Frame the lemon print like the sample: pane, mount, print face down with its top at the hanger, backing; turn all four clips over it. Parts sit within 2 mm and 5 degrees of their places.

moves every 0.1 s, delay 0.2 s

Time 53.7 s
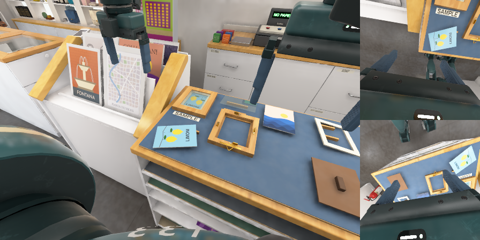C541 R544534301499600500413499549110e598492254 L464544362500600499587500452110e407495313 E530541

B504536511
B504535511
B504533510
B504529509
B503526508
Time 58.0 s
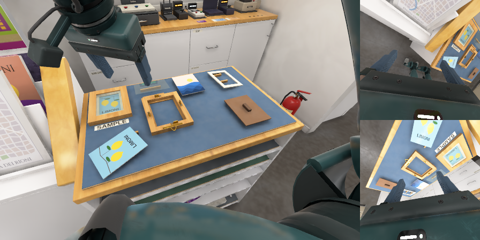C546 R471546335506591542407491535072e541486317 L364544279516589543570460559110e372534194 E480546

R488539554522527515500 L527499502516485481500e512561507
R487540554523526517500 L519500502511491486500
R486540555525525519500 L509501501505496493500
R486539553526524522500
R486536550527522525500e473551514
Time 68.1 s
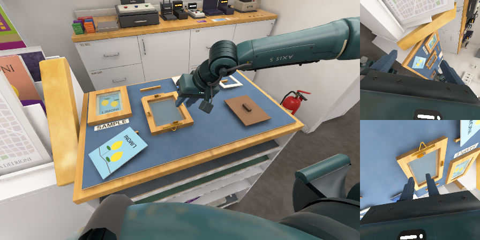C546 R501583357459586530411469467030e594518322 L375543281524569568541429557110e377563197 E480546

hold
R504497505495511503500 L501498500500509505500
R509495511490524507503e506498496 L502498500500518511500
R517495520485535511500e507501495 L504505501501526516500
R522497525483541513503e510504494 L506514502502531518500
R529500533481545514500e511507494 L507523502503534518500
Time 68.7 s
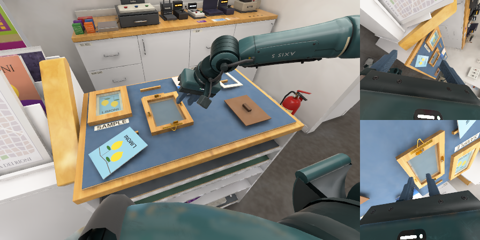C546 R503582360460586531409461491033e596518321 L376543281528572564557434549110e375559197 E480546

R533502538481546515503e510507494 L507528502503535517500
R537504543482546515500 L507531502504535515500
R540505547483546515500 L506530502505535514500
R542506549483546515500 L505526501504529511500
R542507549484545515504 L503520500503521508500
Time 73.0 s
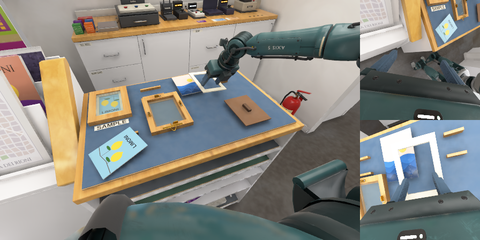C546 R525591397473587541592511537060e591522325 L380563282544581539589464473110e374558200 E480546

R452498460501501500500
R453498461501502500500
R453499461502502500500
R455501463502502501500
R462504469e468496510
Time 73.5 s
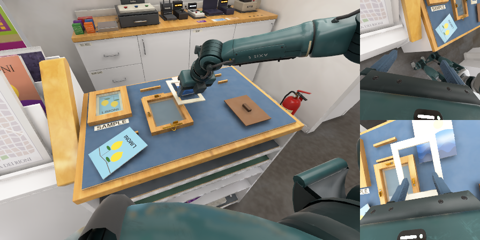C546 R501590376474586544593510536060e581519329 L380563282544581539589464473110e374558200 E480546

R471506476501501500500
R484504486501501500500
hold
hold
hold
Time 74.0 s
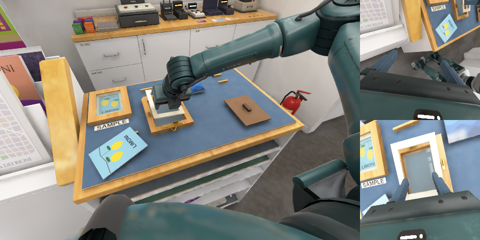C546 R486591364475585547594509534060e570518333 L380563282544581539589464473110e374558200 E480546

hold
R501508499499499500500
R501516498498499499500
R501519499
R500515499
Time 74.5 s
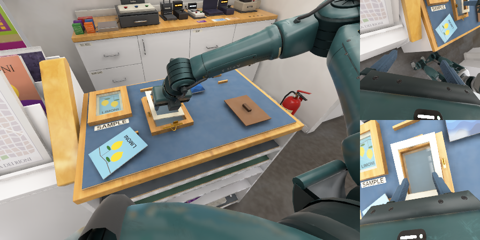C546 R486595363475586545593510534060e570520333 L380563282544581539589464473110e374558200 E480546

R501509500
R502504499
R503501499
R504500498
R503503499499500497500
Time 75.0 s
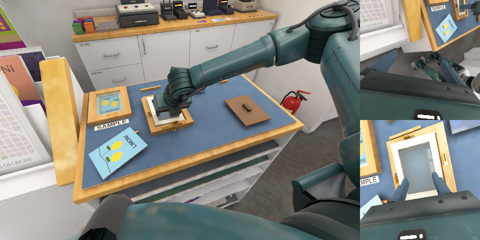C546 R487599363475586545593509534060e569522333 L380563282544581539589464473110e374558200 E480546

R501506500498500494500
R499507500498500493500
R499506500498500494500
R499505500
R499504501499500498500
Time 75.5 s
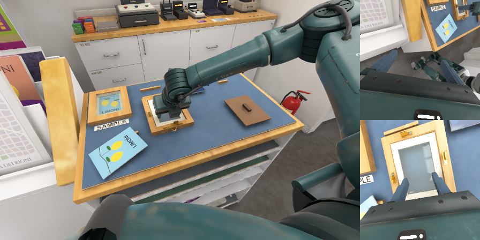C546 R487601363482589542594502534060e565522334 L380563282544581539589464473110e374558200 E480546

Re497497500
hold
hold
hold
R500503501500500500490
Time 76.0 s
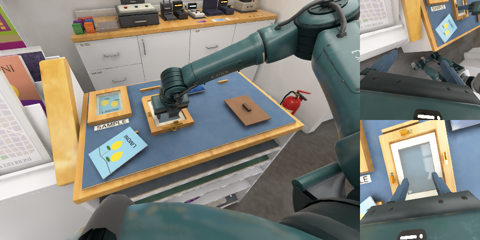C546 R487601363484589542594501534060e564521334 L380563282544581539589464473110e374558200 E480546

hold
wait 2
R501502501
R501496501
R501487501
R500475501
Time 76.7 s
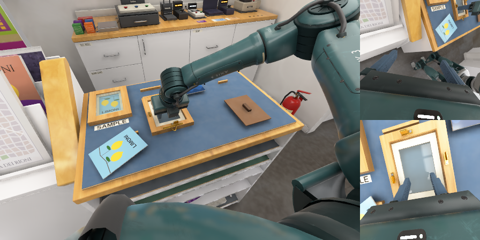C546 R487601363484589542594501534050e564520334 L380563282544581539589464473110e374558200 E480546

R500469500
R500478500
hold
hold
hold
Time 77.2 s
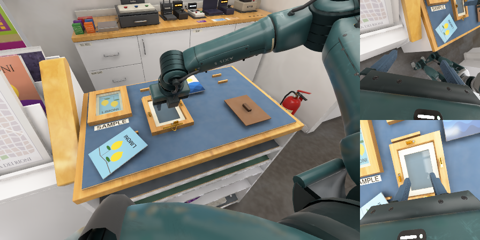C546 R487591363484590542594501534050e566516333 L380562282544581539589464473110e374558200 E480546

R498496496493496506500
R496491491485491511509
R495489485478487517500
R494489479475485520515
R493490475473484521500
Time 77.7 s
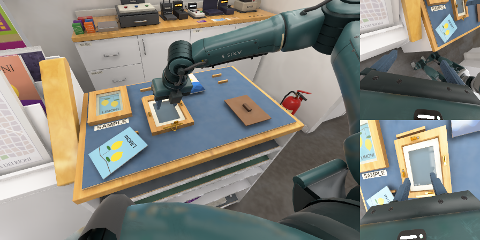C546 R486588359469592522588520542059e574519332 L380562282544581539589464473110e374558200 E480546

R493490472473484521504
R492492470473484522500
R492493469473484523500
R491494470473484523500
R490495471474484522500
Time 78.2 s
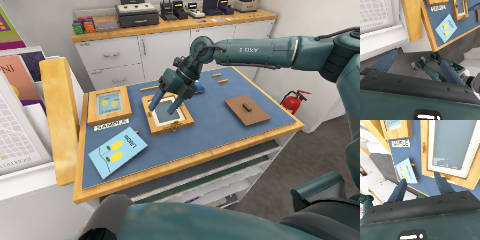C546 R483583345438571467558570541070e584536330 L380563282544581539589464473110e374558200 E480546

R489498476479487518500
R490501481485491513500
R494501489492495507500
hold
R500500499
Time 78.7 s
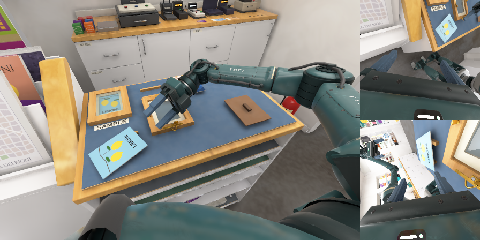C546 R479583334433536436529593523070e579550331 L380563282544581539589464473110e374558200 E480546

hold
R499502499
R496512495500500499500
R492521490500500498500e494505501
R488520487e492504502
R487513486
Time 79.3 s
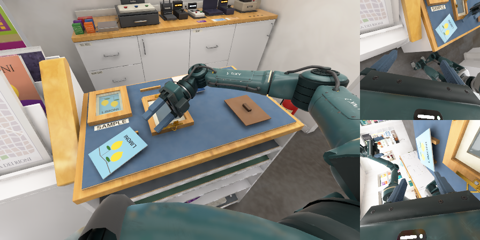C546 R477587332433537435530593523070e577552331 L380563282544581539589464473110e374558200 E480546

R489507488
R491504492
R492504493
R492505492
R493504493
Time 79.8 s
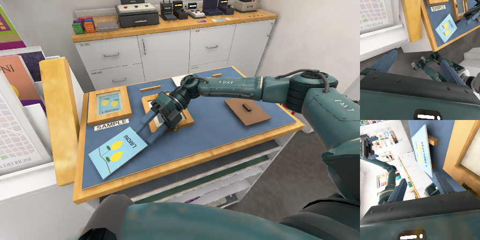C546 R471591326433537435530593523070e574554331 L380563282544581539589464473110e374558200 E480546

R495502496
R497497497
R498491498
R497483497
R496479497500500500486
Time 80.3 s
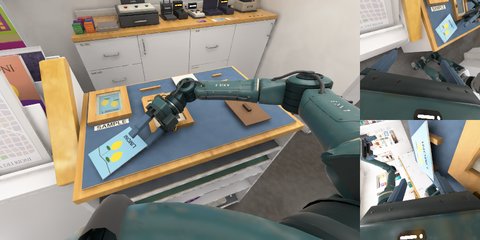C546 R469591324433537435530593523070e573554332 L380563282544581539589464473110e374558200 E480546

R497486497500500499500
R499495499501500498474
R501501500502500498500
R501502500502501499478
R500502500502501499500
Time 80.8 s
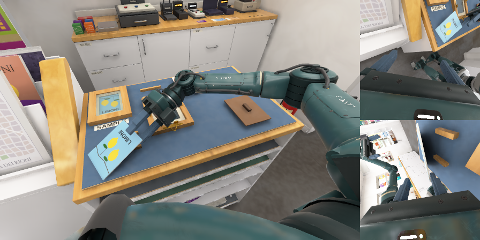C546 R468585323434540436532592524042e573550332 L380563282544581539589464473110e374558200 E480546

R500502500501500498480
R500501500501500498500
R501502500502500498480
R501503500
R501504501
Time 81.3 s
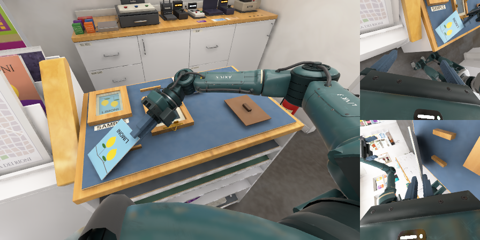C546 R468586323435544438535590526005e574549332 L380563282544581539589464473110e374558200 E480546

R501503501500501500500
hold
hold
hold
R500494500
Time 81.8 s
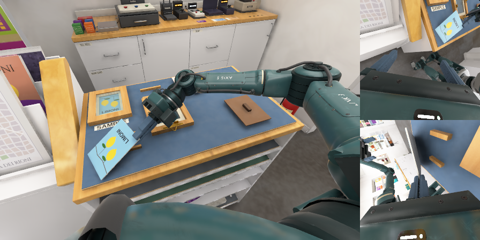C546 R469587323434544439535590527002e574549332 L380563282544581539589464473110e374558200 E480546

R500487500
R500474502
R501465504500501498500
R502462507497505487500
R503465509494510475500
R503470512493515468500
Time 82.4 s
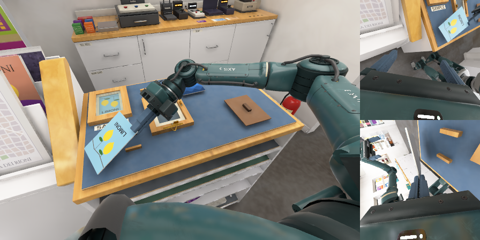C546 R469576324435546439538589526002e575541333 L380563282544581539589464473110e374558200 E480546

R504473514493518466500e483447500
R505475515494520467500
R506477517496521468500
R506480518498523468500
R506482519499525469500
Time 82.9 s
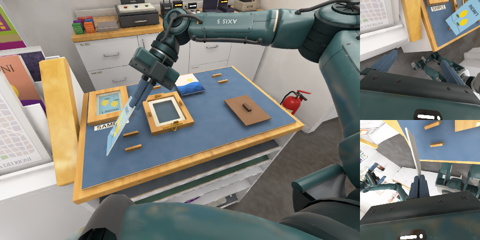C546 R471561331452572450584554499002e566516333 L380563282544581539589464473110e374558200 E480546

R506484519501526471500
R506487518503527473500
R506491518505528474500
R507494518506529475500
R507498517508530476500
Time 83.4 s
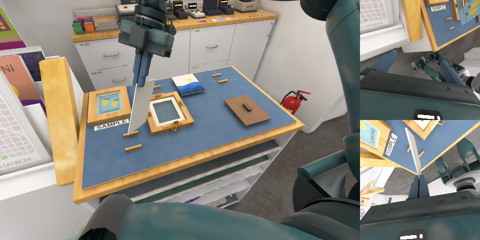C546 R474552340477592468590507457002e553498327 L380563282544581539589464473110e374558200 E480546

R506501515510530478500
R506505514512531479500
R505509512513530482500e476493492
R504516509510522487500e483500497
R503520505507514492500e490506502
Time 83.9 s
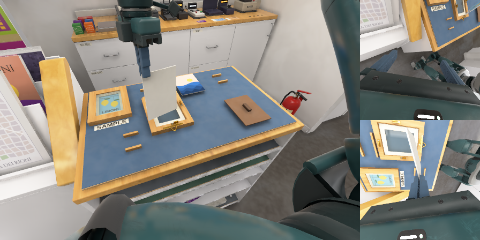C546 R477553348505599489552488416002e540490320 L380563282544581539589464473110e374558200 E480546

R502514503e496506503
R500505500501502499500e499503502
R499500500
hold
R500501500
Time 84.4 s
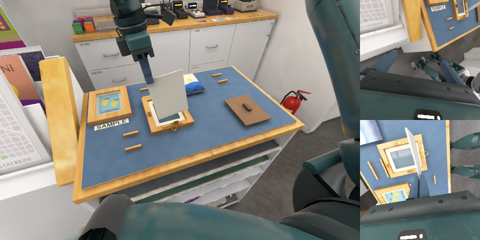C546 R478559350514599496535492407002e537492321 L380562282544581539589464473110e374558200 E480546

R499507498
R498514497499501500500
R498517497
R499515498
R499510498
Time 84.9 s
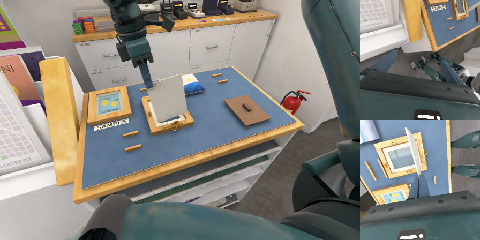C546 R477564349514599495535491407002e537494322 L380563282544581539589464473110e374558200 E480546

R498505497
R496502496
R495502495500500501500
R500502498498500505500
R506502501496501509500
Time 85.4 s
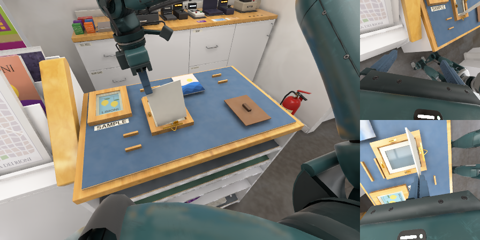C546 R476566348514599496534491406002e535494322 L380563282544581539589464473110e374558200 E480546

R510503502496501510500
R508503501497500508500
R504504500498500504500
R501504500
hold
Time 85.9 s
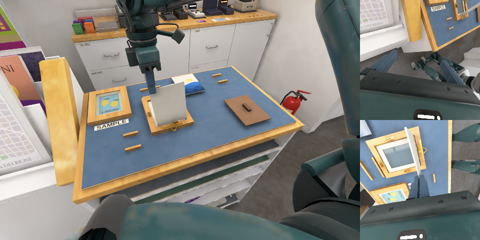C546 R479566349502600492535492407002e545494324 L380563282544581539589464473110e374558200 E480546

hold
R500501500
R499498499500500500500
R495497497500500499500
R491498496
R495500498500500501500
R502501501499500503500
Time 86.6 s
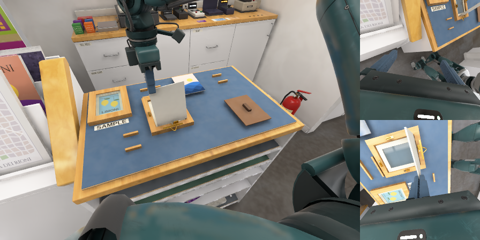C546 R478565348503600492535491407002e543494324 L380562282544581539589464473110e374558200 E480546

R506502502498501506500
R506502502497501506500
R504501501498500504500
R501501500499500502500
hold
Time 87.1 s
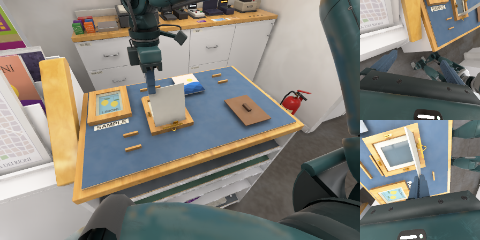C546 R479566349497599490534491406002e548495325 L380562282544581539589464473110e374558200 E480546

hold
R500500500500500500510
hold
R500500500
hold
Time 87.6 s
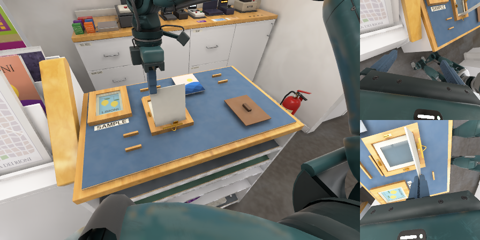C546 R479566348496599490534492406010e549495325 L380563282544581539589464473110e374558200 E480546

R499502502500500501514
R496507512
R493513523500500500519
R491517528
R490519528500500500519
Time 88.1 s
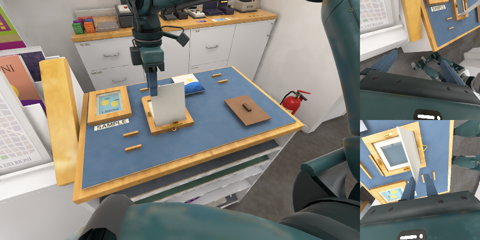C546 R478568352496599490534492406030e546498327 L380562282544581539589464473110e374558200 E480546

R491521526
R492523522500500500519
R494524518
R494525515
R495526513e490526506
